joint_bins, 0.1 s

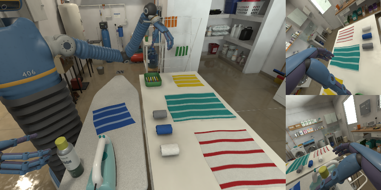R joints 70 72 -83 135 25 -17 123, 552 -122 1134, 5 91 -42, 99 1 14, 116, tips 15 -27 139, 23 111 142, 6 111 142, -11 112 137. L joints 5 64 42 113 73 -105 6, 463 704 1261, 0 0 -100, -100 0 0, 116, tips 15 27 139, 23 -111 142, 6 -111 142, -11 -112 137. Torso joints 464. Camera 1014 -113 1514, -55 62 -55, 76 65 -3

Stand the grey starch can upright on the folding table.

126 129 129 129 130 126 132 255 128 128 128 128 128 128 128 128 128 128 128 128 128 128 128 128 128 128 128 255 128 128 128 128 128 128 128 128 128 128 128 128 128
